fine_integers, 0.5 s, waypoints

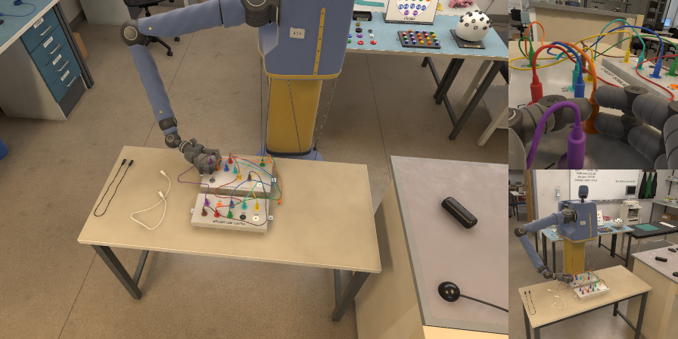R 571 -415 60, 50 86 -13, 87 -50 3, 2, tips 0 -13 160, 15 10 160, -15 12 162. Base. Camera 1591 -226 1249, -64 -1 -77, -1 100 0
57125,-41484,5964,-16948,-10116,-15165,167,0,-1294,15960,1517,1031,15974,-1517,1215,16170,0,0,0

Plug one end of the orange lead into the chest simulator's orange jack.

57145,-41602,5757,-17066,-10150,-15093,1620,0,-2088,15916,1517,1929,16014,-1517,1944,16011,6,10,7
